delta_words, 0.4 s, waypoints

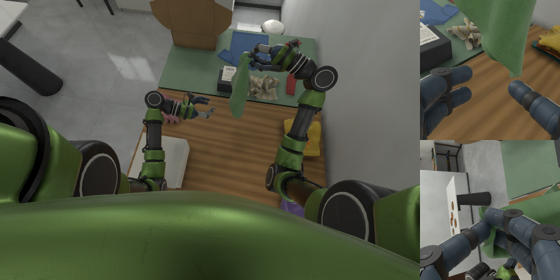R 152 450 494, -66 47 58, 49 86 -13, 0, tips 0 -5 144, 12 3 146, -12 5 147. L -5 649 417, 79 42 45, 52 -6 -85, 34, tips 0 27 146, 12 -25 147, -12 -25 147. Base. Camera 871, 0 93 36, 100 0 0

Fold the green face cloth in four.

R right 4 down 3 near 16 ccw 14t500530481i500477486m500473484 L left 1 down 2 near 3 tipaway 3 cw 7 tipleft 2 close 1t500500499i500500500m500500500 B500500500
